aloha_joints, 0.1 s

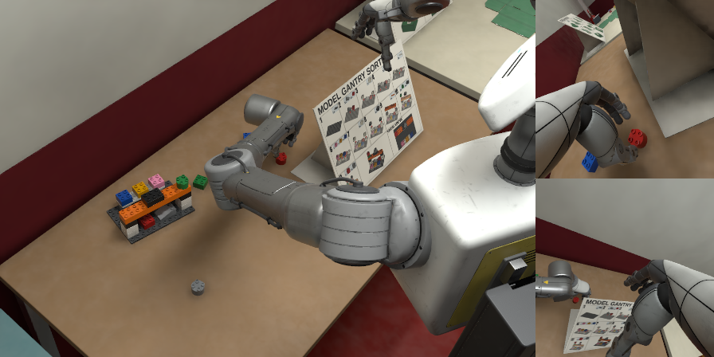R joints 92 50 -58 111 -110 97 -103, 560 -55 500, 0 0 -100, 100 0 0, 104, tips 9 -10 133, 25 112 135, 7 113 135, -11 113 131. L joints 54 23 -66 63 66 -39 -9, 740 38 58, 0 0 -100, -58 81 0, 45, tips 14 -21 134, 25 -81 135, 7 -82 135, -11 -44 71. Torso joints 931. Base. Camera -386 624 1306, 61 -30 -74, -37 -93 7
[0.941, 0.400, -1.147, 1.106, 1.146, -0.686, -0.150, 0.43, 0.014, -0.021, 0.134, 0.025, -0.081, 0.135, 0.007, -0.082, 0.135, -0.011, -0.044, 0.071, 1.602, 0.867, -1.006, 1.931, -1.925, 1.687, -1.802, 1.00, 0.009, -0.010, 0.133, 0.025, 0.112, 0.135, 0.007, 0.113, 0.135, -0.011, 0.113, 0.131, 0.931, 0.000, 0.000, 0.000]

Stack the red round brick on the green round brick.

[0.940, 0.380, -1.148, 1.062, 1.175, -0.672, -0.200, 0.37, 0.015, -0.025, 0.134, 0.025, -0.076, 0.135, 0.007, -0.078, 0.135, -0.011, -0.044, 0.071, 1.602, 0.867, -1.006, 1.931, -1.925, 1.686, -1.803, 1.00, 0.009, -0.010, 0.133, 0.025, 0.112, 0.135, 0.007, 0.113, 0.135, -0.011, 0.113, 0.131, 0.931, 0.000, 0.000, 0.000]
